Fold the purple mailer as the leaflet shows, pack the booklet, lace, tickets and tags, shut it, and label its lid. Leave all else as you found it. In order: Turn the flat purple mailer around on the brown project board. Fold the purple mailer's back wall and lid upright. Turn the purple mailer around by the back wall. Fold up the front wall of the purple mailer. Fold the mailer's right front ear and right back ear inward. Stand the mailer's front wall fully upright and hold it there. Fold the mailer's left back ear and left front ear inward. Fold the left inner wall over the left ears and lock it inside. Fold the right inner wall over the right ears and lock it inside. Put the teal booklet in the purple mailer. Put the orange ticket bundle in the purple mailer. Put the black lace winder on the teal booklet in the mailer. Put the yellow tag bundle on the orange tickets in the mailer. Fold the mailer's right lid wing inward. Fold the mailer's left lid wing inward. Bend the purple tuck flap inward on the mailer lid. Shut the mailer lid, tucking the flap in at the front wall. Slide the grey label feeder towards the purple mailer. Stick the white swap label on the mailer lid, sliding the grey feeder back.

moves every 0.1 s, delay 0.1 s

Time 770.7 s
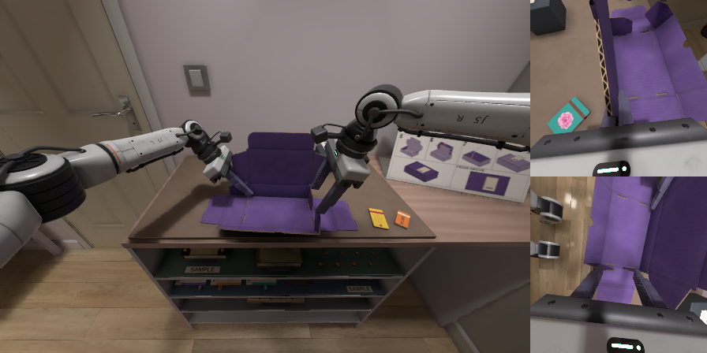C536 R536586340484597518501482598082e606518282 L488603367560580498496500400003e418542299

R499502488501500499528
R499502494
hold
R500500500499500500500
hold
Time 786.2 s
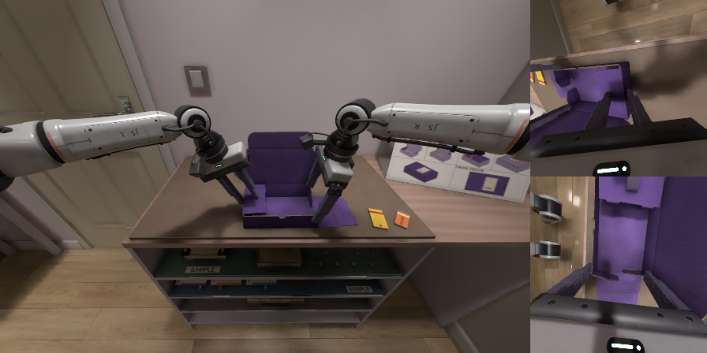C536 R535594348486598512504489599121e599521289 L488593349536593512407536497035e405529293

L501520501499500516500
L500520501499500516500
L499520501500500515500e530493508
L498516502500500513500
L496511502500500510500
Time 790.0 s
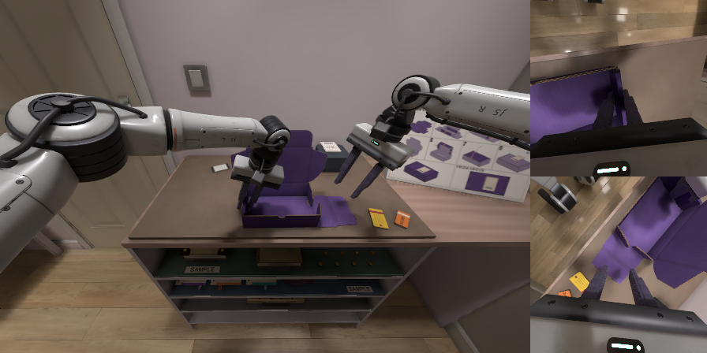C536 R558584351479597509445480581050e611524280 L483602349469595510405469496022e444523301

hold
hold
hold
R502502501500497500500e500497499 L501508500500501503500
R504504501501492500486 L501508500500501501500
R506505501501485499500 L501508500500501498500
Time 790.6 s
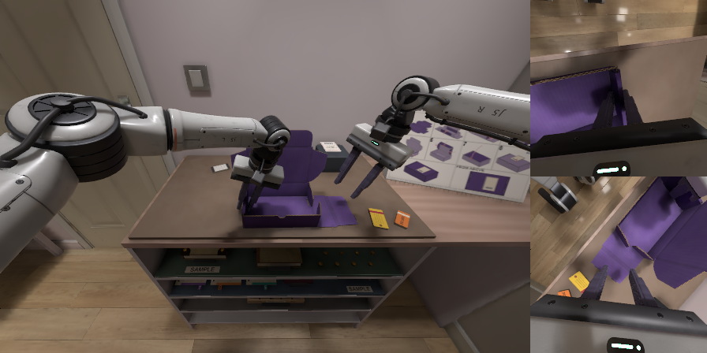C536 R559584351479597509444480580050e611523280 L483602349469595510405469496022e444523301

R509507501501480498474 L502507500500500495500
R509507501502476498500 L502506500500500493500
R511508501502474498489 L502505500500501492500
R511508501502474498500 L502504500500501492500
R511507501502474497487 L502503500500500491500
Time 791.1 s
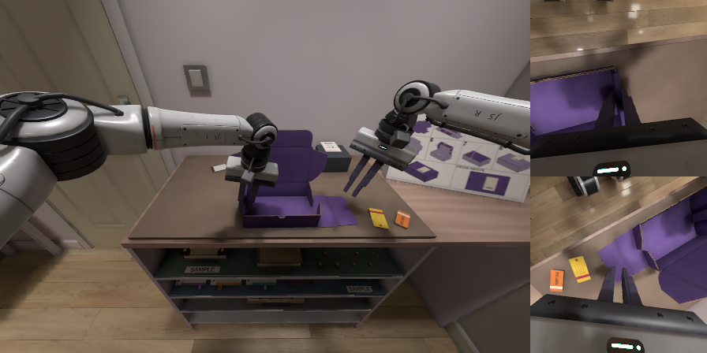C536 R563587351479598504417480553013e611526281 L484602349482598511402482497016e435523300

R511509501503474497500 L501502500499500492500
R512512500503475498500 L501502499499500493500
R514518500502479499500 L500501499500500496500
R514521501502483499500 L500501500500500498500
R512518501502489499500
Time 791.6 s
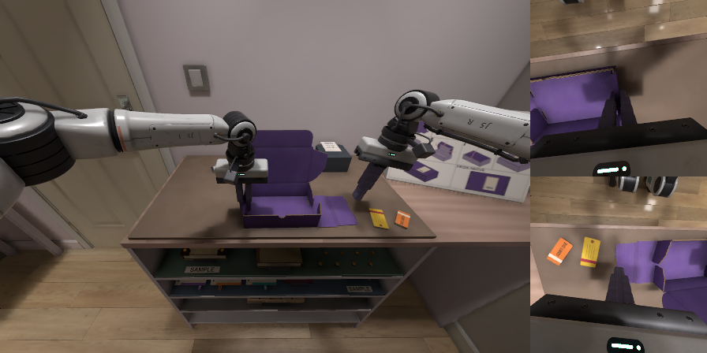C536 R570593351482598500402482509000e611530282 L485602349499599511400499497009e425524299

R509512500501494500500
R504507500500497500500
hold
hold
hold
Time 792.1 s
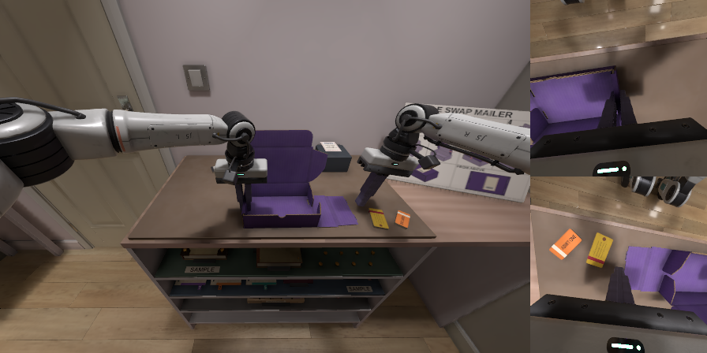C536 R573599351482598499402482497000e612533281 L485602349499599511400500497009e424524299

R500500500
hold
R500499499
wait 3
R499500500 L499501499
R498500499e500495499 L498501498 B502500498
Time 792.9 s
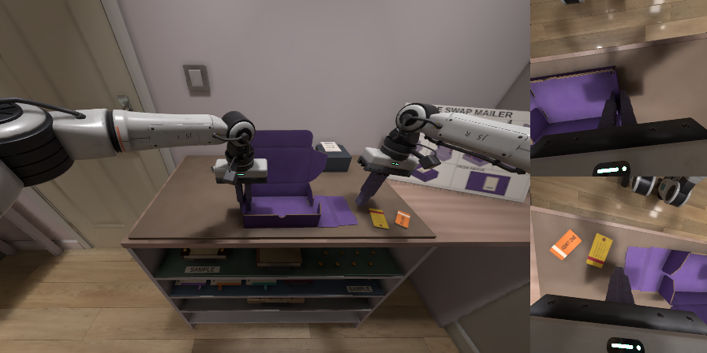C536 R573599351483598499402483497000e612533281 L485602349499599511400500497009e424524299

R497500497500499500500e501495498 L497501495 B504500495
R497501495e503499497 L497501493500499500500 B507500493
R496501494500499500500 L496501491 B509500491
R494500493 L494501489500499500500 B510500489
R492500492500498500500 L492501488500498500500 B512500488
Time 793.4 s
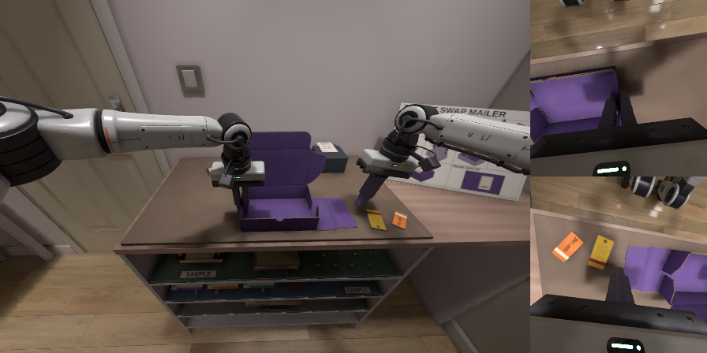C536 R571599348483598499402483496000e612531280 L483602345499599511400500496009e421523297

R490500492500498500500 L491501486500498500500 B513500486
R488501492500498500500 L489501485500498500500 B514500485
R487500491500497500500 L488501483500497500500e485493493 B515499484
R486500491500497500500 L487501482500497500500 B516499484
R486500492500497501500 L487501482500497500500 B516500484
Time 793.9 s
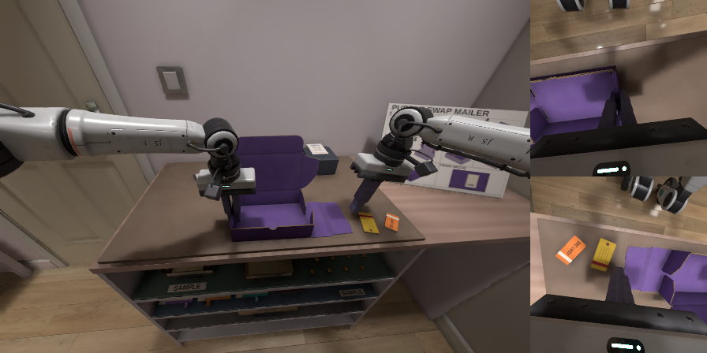C536 R565599344483599499402483491000e613531279 L477602337499599511400500491009e413521294

R485500492500497501500 L486501482499497500500 B515500484
R484500492499497500500 L485501483500497500500 B514500484
R485501492499497500500 L486501483500497501500 B514500485
R486500493500497500500 L486501484499497501500 B513500487
R487500494500497500500 L487501486499497500500 B511500489
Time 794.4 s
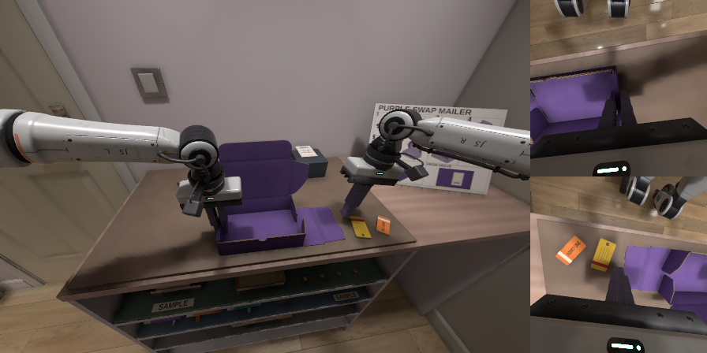C536 R557599339483598497403483486000e613531280 L470602327499599511401500486009e404520289

R488500496500497500500 L488501487499497500500 B509500490
R490500496 L490501489499497501500 B508500491
R492500498500498500500 L492501492 B506500494
R493500500500498500500 L493501495500498500500 B504500496
R494500501 L494501497500498500500
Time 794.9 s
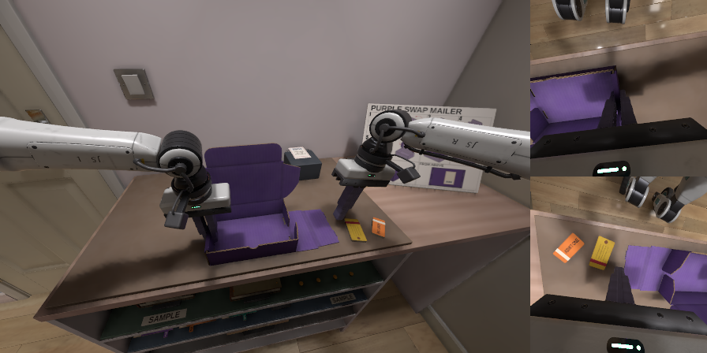C536 R552599337483598497403483481000e611531281 L465602321498599511402500482009e398519286

R495500501500499500500 L495501498
R497500501
R497500501 L497501500499499500500
hold
L499501500
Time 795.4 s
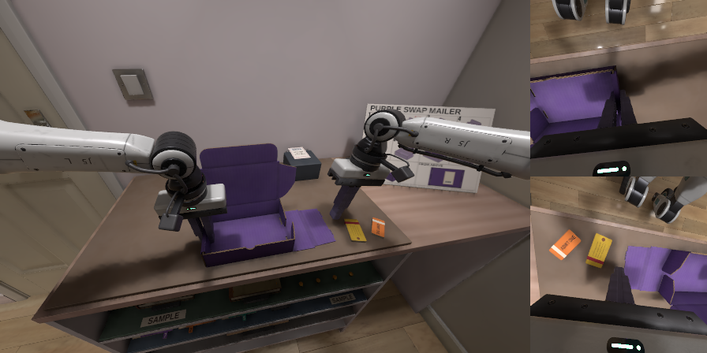C536 R550599338483599497404483480000e610531283 L463602320498599511402500480009e396520285

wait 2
R500502500 L500500500500500499500
R500505500500500501500 L500500500500500498500
R499508501 L500499501501500496500
R499510501499500502500 L500499501501500495500
R496511500499500503500 L500499501501500496500
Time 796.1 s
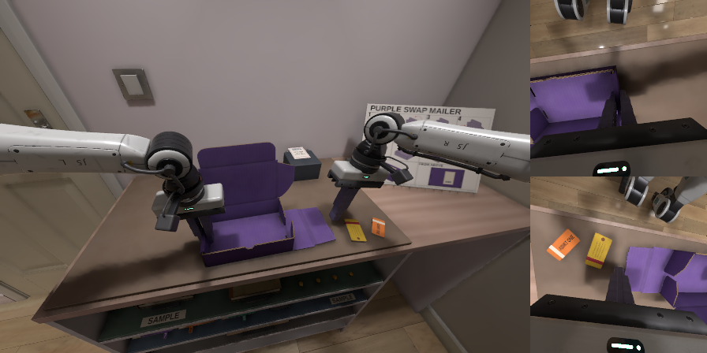C536 R549601338482598497404482480000e610532283 L463602320501599511402503480009e394520284

R494508499 L500499501500500497500
R491501498500500502500
R489495498 L500500500
R489487498500500501500
R488479498500500501500
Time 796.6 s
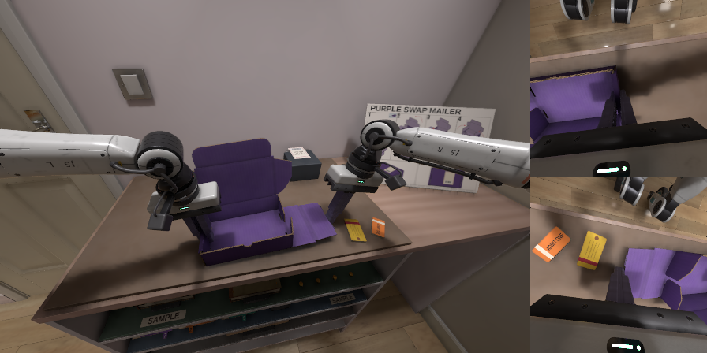C536 R546603337479598496404478480000e609534283 L462602320505599512402507480009e392521282

R484475497499500502500 L502500500500501500500
R480474496499500503500 L503500500500501500500
R476475496499500503500 L504501501500501501500
R473477495500500503531 L504502501500501501500
R473482495502500504500 L503503501499501502500
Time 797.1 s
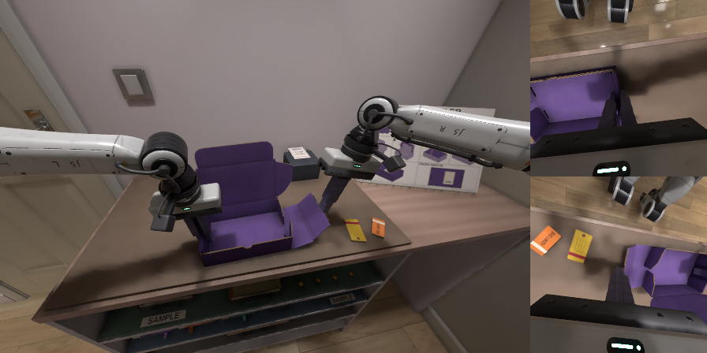C536 R538591336476597495405475481000e606529285 L462602320501599511402503480009e394521283

R475489495504501504540e498493500 L502504500499500503500
R477496496505502506540e502497498 L502505500499500503500
R479502496504502507540
R482507497502502509540
R483509497500501510519
